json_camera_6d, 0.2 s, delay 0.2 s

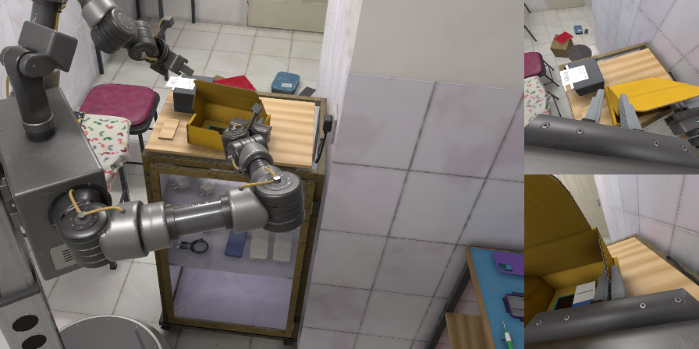R -9 -154 1511, 26 -39 88, 95 25 -18, 2. L -217 -296 1457, 40 15 90, 76 50 -42, 27. Base. Camera 1970, 5 -75 -66
{"right": {"position": [-0.009, -0.154, 1.511], "rotation": [0.148, -0.886, -0.440, 0.953, 0.246, -0.176], "gripper": 0.002}, "left": {"position": [-0.217, -0.296, 1.457], "rotation": [0.511, -0.855, -0.087, 0.761, 0.497, -0.417], "gripper": 0.027}, "base": [0.000, 0.000, 0.000]}

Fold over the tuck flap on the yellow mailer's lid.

{"right": {"position": [-0.009, -0.153, 1.513], "rotation": [0.148, -0.890, -0.431, 0.955, 0.242, -0.172], "gripper": 0.000}, "left": {"position": [-0.170, -0.303, 1.452], "rotation": [0.687, -0.699, -0.198, 0.513, 0.659, -0.549], "gripper": 0.044}, "base": [0.000, 0.000, 0.000]}
